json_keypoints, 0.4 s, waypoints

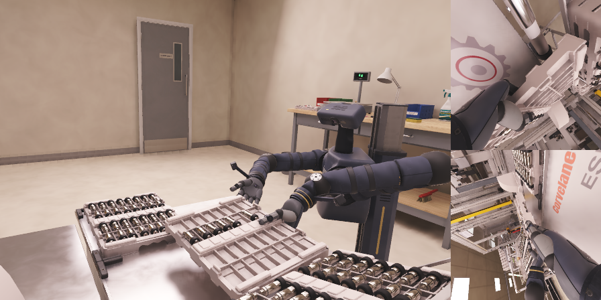R 365 424 864, -38 68 63, 36 73 -57, 28, tips 56 104 74, 26 140 101, 5 152 104, -18 145 97, -40 123 85. L 318 644 807, 73 67 14, -3 -17 98, 15, tips 17 -32 124, 22 -62 126, 4 -61 125, -12 -58 121, -28 -58 109. Camera 260 1369 1158, 21 -95 -21, -97 -22 4
{"right": {"points": [411.4, 342.8, 788.4, 356.6, 406.6, 877.3, 374.0, 441.7, 850.0], "thumb": [55.6, 103.6, 74.2], "index": [26.2, 140.5, 100.8], "middle": [4.9, 152.2, 103.9], "ring": [-17.5, 144.7, 97.3], "little": [-39.9, 122.7, 85.4]}, "left": {"points": [230.6, 564.0, 790.6, 317.7, 641.3, 824.5, 318.7, 647.4, 790.1], "thumb": [16.9, -31.7, 123.8], "index": [21.7, -62.5, 125.5], "middle": [3.9, -60.7, 125.1], "ring": [-12.3, -57.8, 120.9], "little": [-27.9, -57.7, 109.1]}}

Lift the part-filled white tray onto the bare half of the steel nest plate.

{"right": {"points": [408.6, 343.0, 789.1, 353.2, 406.6, 877.7, 370.4, 441.7, 850.4], "thumb": [55.4, 104.1, 74.4], "index": [26.5, 143.3, 97.1], "middle": [5.9, 153.2, 101.4], "ring": [-17.4, 144.9, 97.1]}, "left": {"points": [227.1, 565.3, 790.3, 314.1, 643.7, 818.5, 314.7, 647.5, 798.6], "thumb": [13.9, -61.6, 110.9], "index": [20.4, -42.8, 117.9], "middle": [4.7, -51.5, 121.1], "ring": [-11.6, -54.1, 119.1], "little": [-27.9, -58.5, 109.1]}}
